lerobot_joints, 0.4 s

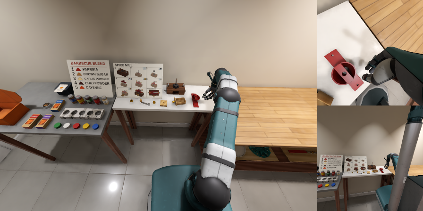R joints 22 64 46 71 61, 690 -210 81, -7 60 -80, 9 -79 -60, 13, tips 15 33 124, 21 61 125, 4 61 125. Torso joints 658. Base. Head 0 49. Camera 18 173 747, 66 0 -75, 0 -100 0
{"j1.pos": 21.6, "j2.pos": 63.5, "j3.pos": 46.0, "j4.pos": 70.6, "j5.pos": 61.5, "grip.pos": 13, "thumb_x.pos": 15.4, "thumb_y.pos": 33.1, "thumb_z.pos": 124.4, "index_x.pos": 21.1, "index_y.pos": 60.5, "index_z.pos": 125.4, "middle_x.pos": 4.0, "middle_y.pos": 60.8, "middle_z.pos": 125.0, "t1.pos": 657.8, "forward.pos": 0.0, "left.pos": 0.0, "turn_left.pos": 0.0, "pan.pos": 0.1, "tilt.pos": 49.0}

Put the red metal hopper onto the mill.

{"j1.pos": 21.5, "j2.pos": 64.6, "j3.pos": 44.2, "j4.pos": 71.4, "j5.pos": 61.5, "grip.pos": 13, "thumb_x.pos": 15.4, "thumb_y.pos": 33.2, "thumb_z.pos": 124.4, "index_x.pos": 21.1, "index_y.pos": 60.7, "index_z.pos": 124.6, "middle_x.pos": 4.0, "middle_y.pos": 60.9, "middle_z.pos": 124.6, "t1.pos": 657.8, "forward.pos": 9.8, "left.pos": 0.0, "turn_left.pos": 0.0, "pan.pos": 0.1, "tilt.pos": 48.9}
